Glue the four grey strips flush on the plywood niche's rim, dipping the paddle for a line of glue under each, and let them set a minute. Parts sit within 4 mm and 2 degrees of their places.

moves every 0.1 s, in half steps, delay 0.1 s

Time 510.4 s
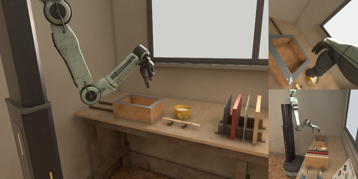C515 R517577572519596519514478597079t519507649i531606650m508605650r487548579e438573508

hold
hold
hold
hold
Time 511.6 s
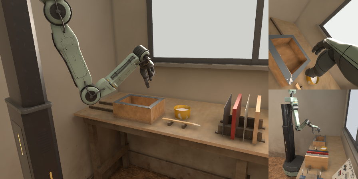C515 R517577572519596519514478597079t519507649i531606650m508605650r487548579e438573508

hold
hold
hold
hold
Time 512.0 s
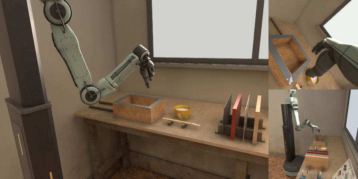C515 R517577572519596519514478597079t519507649i531606650m508605650r487548579e438573508

hold
hold
hold
hold
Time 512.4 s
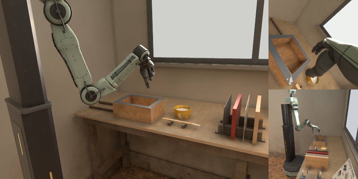C515 R517577572519596519514478597079t519507649i531606650m508605650r487548579e438573508

hold
hold
hold
hold
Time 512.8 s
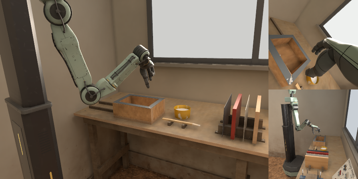C515 R517577572519596519514478597079t519507649i531606650m508605650r487548579e438573508

hold
hold
hold
hold
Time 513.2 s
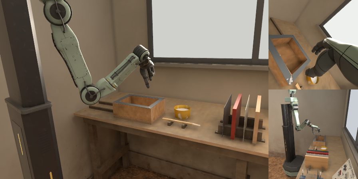C515 R517577572519596519514478597079t519507649i531606650m508605650r487548579e438573508

hold
hold
hold
hold
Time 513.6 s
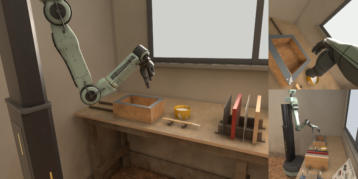C515 R517577572519596519514478597079t519507649i531606650m508605650r487548579e438573508

hold
hold
hold
hold
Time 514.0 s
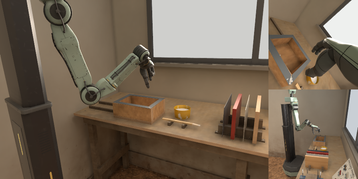C515 R517577572519596519514478597079t519507649i531606650m508605650r487548579e438573508

hold
hold
hold
hold
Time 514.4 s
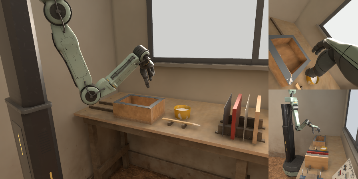C515 R517577572519596519514478597079t519507649i531606650m508605650r487548579e438573508

hold
hold
hold
hold
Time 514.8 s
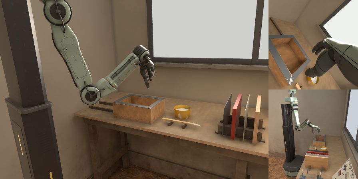C515 R517577572519596519514478597079t519507649i531606650m508605650r487548579e438573508

hold
hold
hold
hold
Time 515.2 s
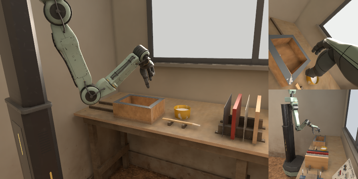C515 R517577572519596519514478597079t519507649i531606650m508605650r487548579e438573508

hold
hold
hold
hold
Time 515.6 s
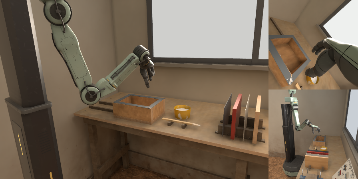C515 R517577572519596519514478597079t519507649i531606650m508605650r487548579e438573508

hold
hold
hold
hold
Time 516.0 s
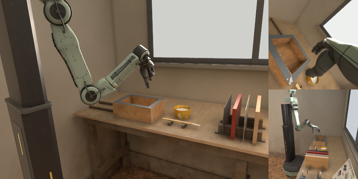C515 R517577572519596519514478597079t519507649i531606650m508605650r487548579e438573508

hold
hold
hold
hold
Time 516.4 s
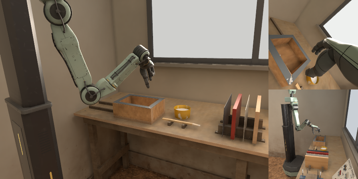C515 R517577572519596519514478597079t519507649i531606650m508605650r487548579e438573508

hold
hold
hold
hold
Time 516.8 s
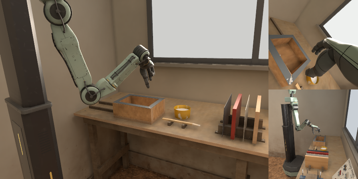C515 R517577572519596519514478597079t519507649i531606650m508605650r487548579e438573508

hold
hold
hold
hold
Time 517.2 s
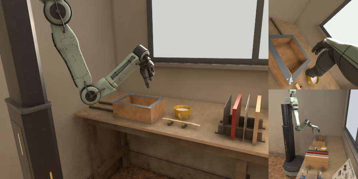C515 R517577572519596519514478597079t519507649i531606650m508605650r487548579e438573508

hold
hold
hold
hold
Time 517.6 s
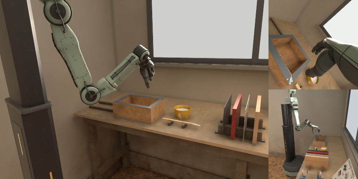C515 R517577572519596519514478597079t519507649i531606650m508605650r487548579e438573508

hold
hold
hold
hold
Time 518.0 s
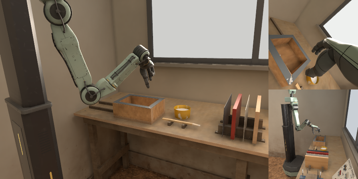C515 R517577572519596519514478597079t519507649i531606650m508605650r487548579e438573508

hold
hold
hold
hold
